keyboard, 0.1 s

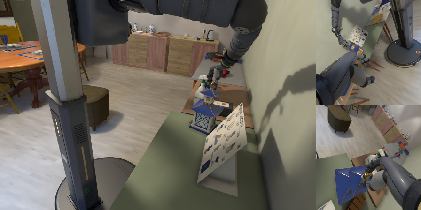R 306 340 911, 0 100 1, -22 -1 98, 27, tips 15 26 124, 23 68 125, 6 68 125, -10 40 66, -21 39 59. L -214 205 1270, 3 100 1, -50 1 86, 36, tips 15 -21 124, 24 -72 125, 6 -72 125, -10 -40 66, -22 -39 59. Base. Camera 607, 3 47 88, 100 -6 0

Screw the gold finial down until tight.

R> q10
